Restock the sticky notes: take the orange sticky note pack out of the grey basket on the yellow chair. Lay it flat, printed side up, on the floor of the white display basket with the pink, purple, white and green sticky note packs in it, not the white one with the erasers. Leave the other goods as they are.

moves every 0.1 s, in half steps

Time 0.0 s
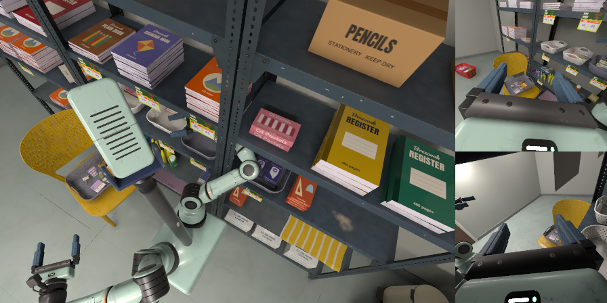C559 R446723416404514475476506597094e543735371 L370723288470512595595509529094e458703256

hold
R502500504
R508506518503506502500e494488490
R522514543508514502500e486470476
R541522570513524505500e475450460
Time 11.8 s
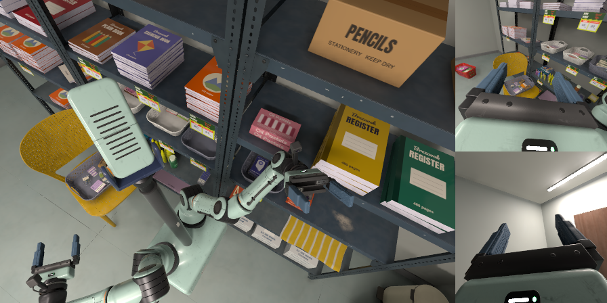C559 R562618291515439422402500480094e514715317 L370723288470512595595509529094e458702256

R440480532527460481500
R441480542524458482500
R442480552523458483500
R441478565519456483500
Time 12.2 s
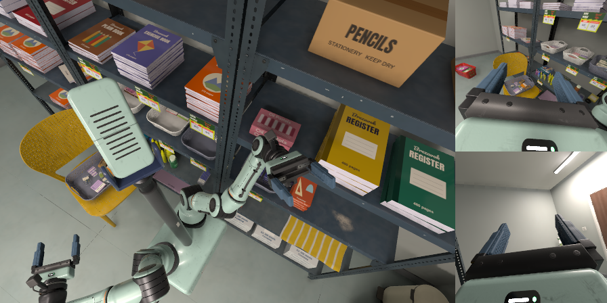C559 R553615296526447419408513462094e510711320 L370723288470511595595509529094e458702256

R441476579515454486500
R437476593511452485500
R432476606507452488500
R425478614503452488500e464478526
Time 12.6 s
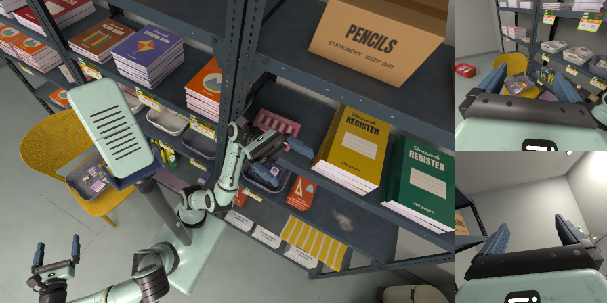C559 R542611311545451425425525439094e506707324 L370723288470511595595509529094e458702256

R418480619498454487500
R409482618495458485500
R405488616490462485500
R398494612488466484500
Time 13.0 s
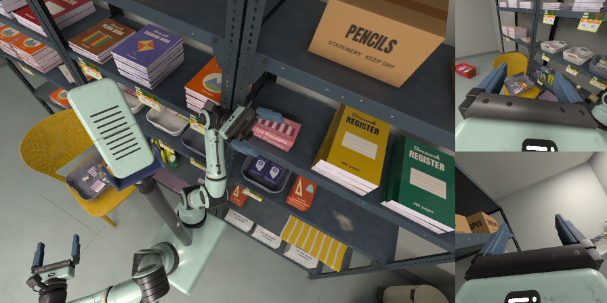C559 R528608330558446439444528422094e501704328 L370723288470512595595509529094e458703256

R399500603487470483500
R423502573491480488500
hold
hold
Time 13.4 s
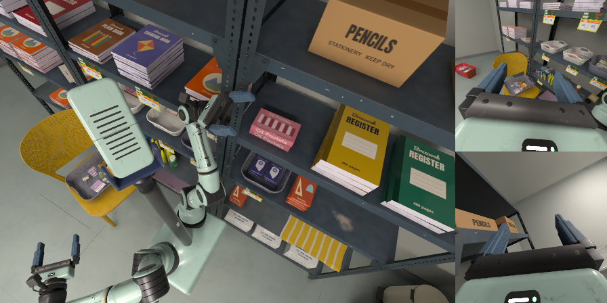C559 R515608343561438450457527414094e498703330 L370723288470512595595509529094e458703256

hold
hold
hold
R462502529493494492500
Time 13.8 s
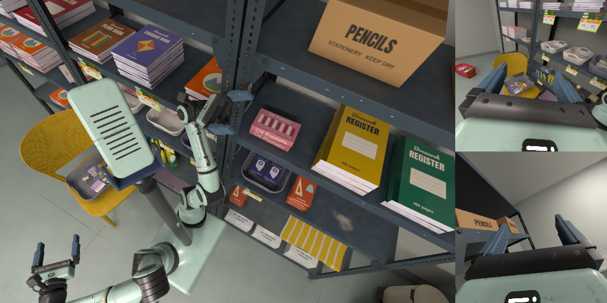C559 R514608344561438450457527414094e498702330 L370723288470511595595509529094e458703256

R424506555488486484500
R390514578485482478500
R378520584485482475500e477492508
R376526583485482475500e476492509
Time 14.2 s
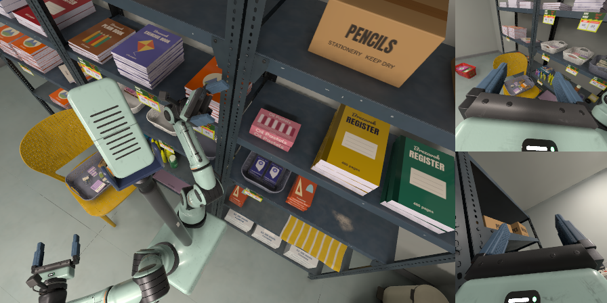C559 R498610356557428461468524408094e496702331 L370723288470512595595509529094e458703256

R375532580486482473500e475490511
R373538579485482470500
R373542576485482470500
R373548576485480470500
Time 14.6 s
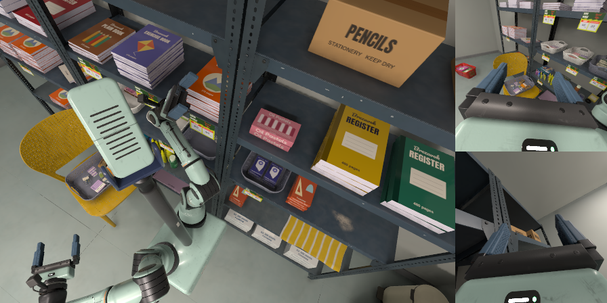C559 R480615367549418472480521404094e493700333 L370723288470512595595509529094e458702256

R376554574485478470500
R381560574484474472500
R383564575481470473500e485492530
R389568572476466477500
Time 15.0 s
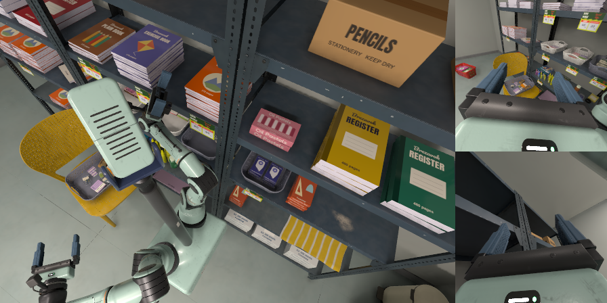C559 R458626380537408488499512401094e491699338 L370723288470512595595509529094e458702256

R397568570474462481500
R410566564471460486500
R420562558471460490500
R429560551469460494500
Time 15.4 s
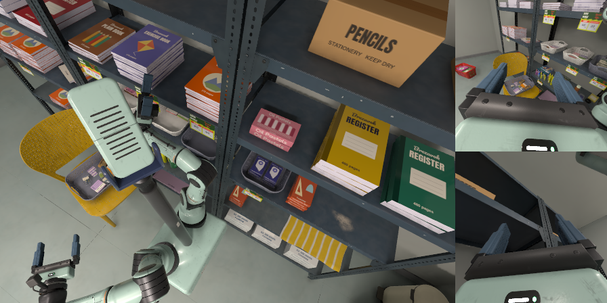C559 R444636391530405510521496402094e490698344 L370723288470512595595509529094e458703256

R434556547467460497500
R439554541466460499500
R442552536465462501500
R443550531463462500500e499500530
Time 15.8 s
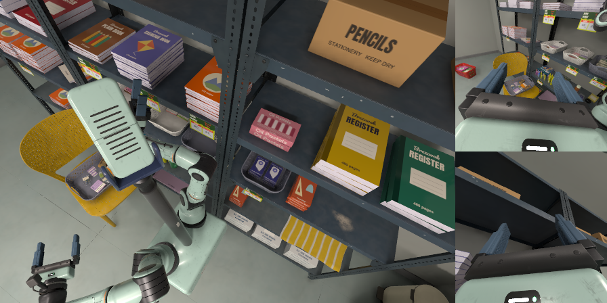C559 R434645397525409534541478412094e490698351 L370723288470511595595509529094e458702256

R443550527463464500500
R443548523463464500500
R442548517463464500500
R442548513462464501500
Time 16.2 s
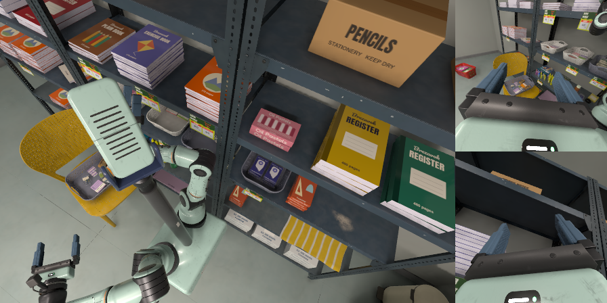C559 R425653401515418556558462428094e490698356 L370723288470511595595509529094e458702256

R442550508462464501500
R441550503463464500500
R439550497462464499500
R439550494463464497500
